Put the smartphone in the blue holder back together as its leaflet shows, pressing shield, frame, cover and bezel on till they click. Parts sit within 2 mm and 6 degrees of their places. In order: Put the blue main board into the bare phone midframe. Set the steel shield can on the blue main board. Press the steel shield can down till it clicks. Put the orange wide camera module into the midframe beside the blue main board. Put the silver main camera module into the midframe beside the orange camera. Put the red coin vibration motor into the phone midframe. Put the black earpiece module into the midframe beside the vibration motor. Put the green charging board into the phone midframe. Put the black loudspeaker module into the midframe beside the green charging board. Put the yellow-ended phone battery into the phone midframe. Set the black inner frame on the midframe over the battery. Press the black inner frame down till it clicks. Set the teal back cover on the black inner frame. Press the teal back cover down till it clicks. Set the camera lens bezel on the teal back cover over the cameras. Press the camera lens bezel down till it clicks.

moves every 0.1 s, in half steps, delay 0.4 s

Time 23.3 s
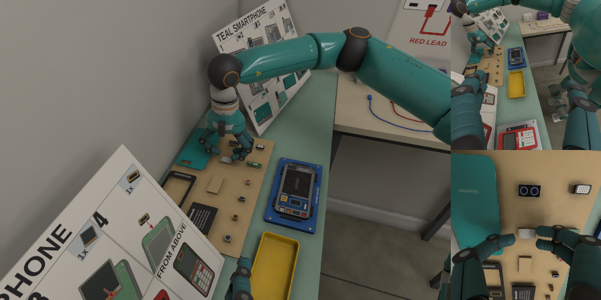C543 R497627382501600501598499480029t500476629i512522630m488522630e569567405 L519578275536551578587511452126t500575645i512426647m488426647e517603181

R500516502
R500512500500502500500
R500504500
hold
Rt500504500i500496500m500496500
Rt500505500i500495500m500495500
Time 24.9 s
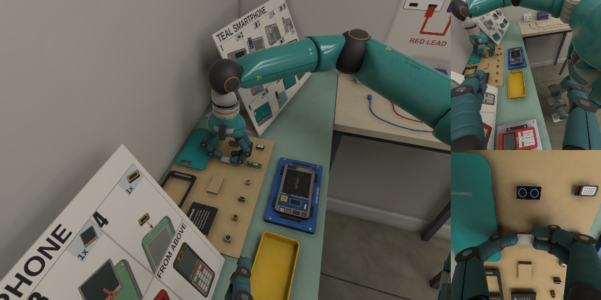C543 R498630382501600501598499479020t500480629i512516630m488517630e569568406 L519578275537551578587511452126t500575645i512426647m488426647e517603181

hold
R500492500
R502484498
R511474489
R526470477
R550472457
R568478439e536476516
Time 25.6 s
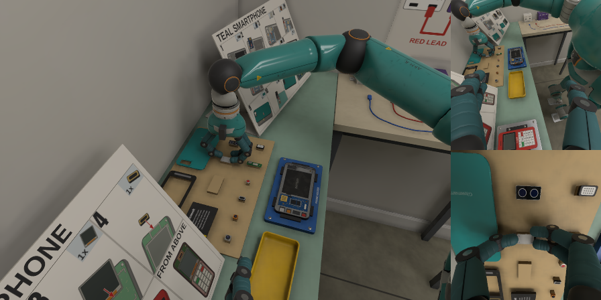C543 R498629382501600501598499479018t500480629i512514630m488517631e569568406 L519578275537551578587511452126t500575645i512426647m488426647e517603181

R575484432
R577492430
R579500427
R579504427
R575510432
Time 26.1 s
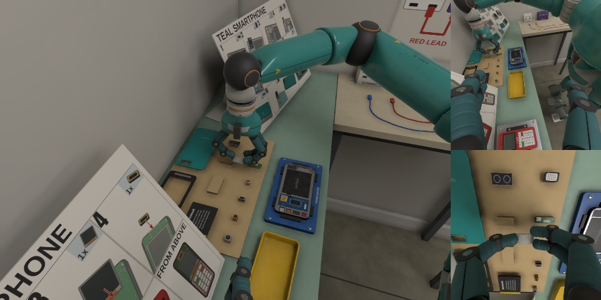C543 R508622373500600501598500479018t500480629i512514630m488517631e574564408 L519578275537551578587511452126t500575645i512426647m488426647e517603181

R566514439e500496500
R548520455e496498498
R527520473
R513514489
hold
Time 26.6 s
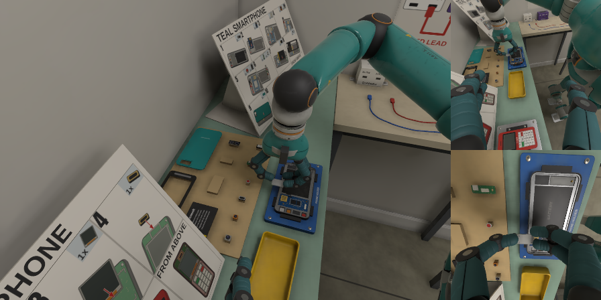C543 R529622354500600501598500479018t500480629i512514630m488517631e579562410 L519578275537551578587511452126t500575645i512426647m488426647e517603181

hold
hold
hold
hold
hold
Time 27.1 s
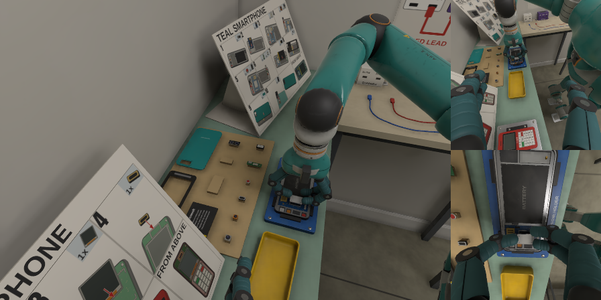C543 R536626348500600500598500479018t500480629i512514630m488517631e578562410 L519578275537551578587511452126t500575645i512426647m488426647e516603181

R500504500500502500500
R500510500
R500512500
R500512500
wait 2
Rt500501500m500499500
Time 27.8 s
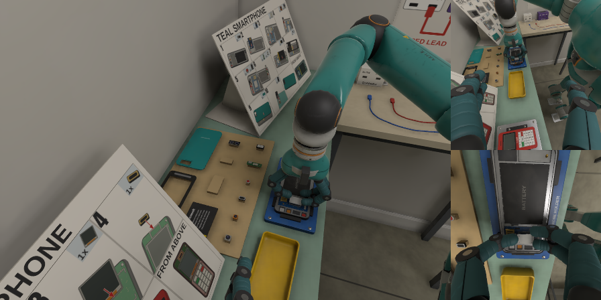C543 R536627348501600500598499478018t500480629i512514630m488517631e578562410 L519578275536551578587511452126t500575645i512426647m488426647e517603181

Rt500499500i500501500m500501500
Rt500497500i500503500m500502500
Rt500496500i500504500m500504500
Rt500498500i500506500
hold
Ri500503501
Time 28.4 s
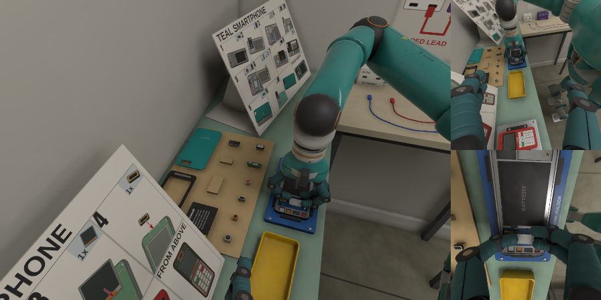C543 R536628348501600500598499478019t500480630i512514630m488517631e578563410 L519578275536551578587511452126t500575645i512426647m488426647e517603181

hold
hold
hold
hold
R497496494
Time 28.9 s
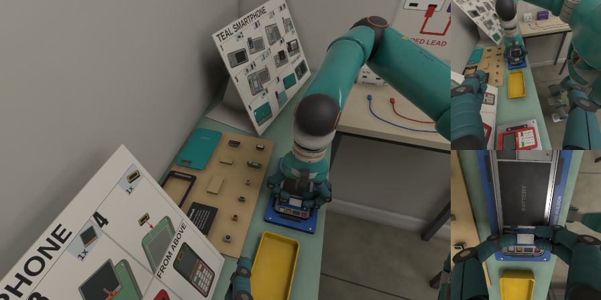C543 R536628348501600500598500478027t500477630i512521631m488521631e578563410 L519578275537551578587511452126t500575645i512426647m488426647e517603181

R497490490t500505500i500496500m500495500
R497492492t500506500i500495500
Ri500495500m500494500
Rt500503500i500495500m500494500
Rt500503500i500495500m500494500
Ri500495500m500495500
Rt500503500i500496500
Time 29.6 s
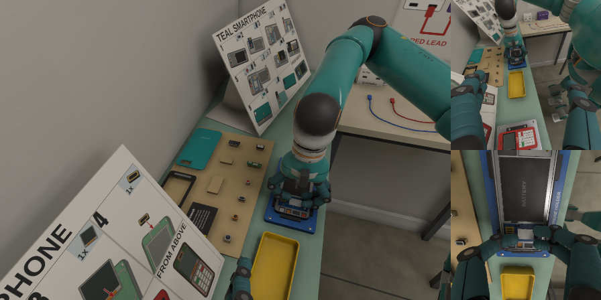C543 R536627346501600500598500478019t500482630i512517631m488517631e576563409 L519578275537551578587511452126t500575645i512426647m488426647e517603181

Rt500504500
Rt500500499m500499499
Rt500502498i500497498m500497498
Rt500502500i500499500m500499500
R500506500t500503499i500498499m500498499
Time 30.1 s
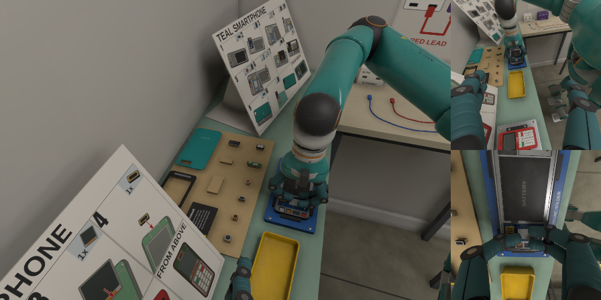C543 R536627346501600500598500478008t500486630i512511631m488510631e576563409 L519578275537551578587511452126t500575645i512426647m488426647e517603181

R500510500t500505498i500497498m500497498
R500512500t500501500i500501500m500501500
R500512500t500499501i500502501m500502501
R500510500t500498502
R500514500m500503502
Rt500497503i500503502
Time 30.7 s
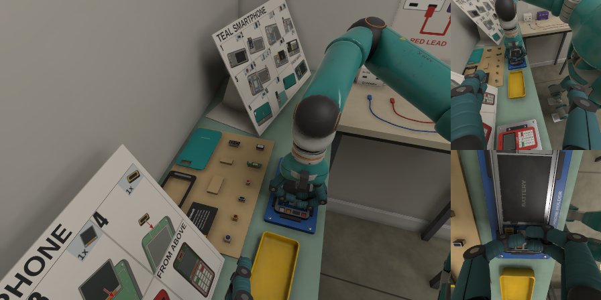C543 R536629346501600500598500478000t500491628i512507629m488507629e576563409 L519578275536551578587511452126t500575645i512426647m488426647e517603181

Ri500503503m500503503
R502506500t500496504i500504503m500504503
R502500500i500504504m500504504
R500492500t500496505m500505504
R500486500t500492504i500508503m500508503
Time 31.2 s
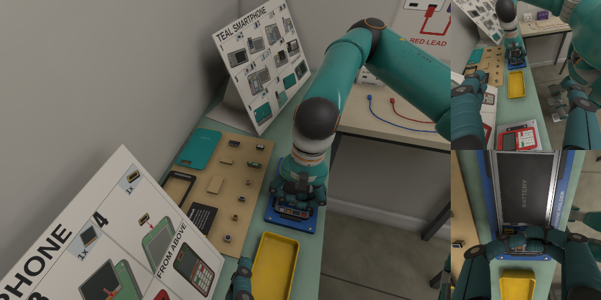C543 R536629346500600500598500478000t500491627i512508629m488508629e576564409 L519578275536551578587511452126t500575645i512426647m488426647e517603181

R500482500t500491501i500508500m500508500
R500482500t500495498i500504498m500504498
R500490500t500499497m500501498
hold
Rt500501499
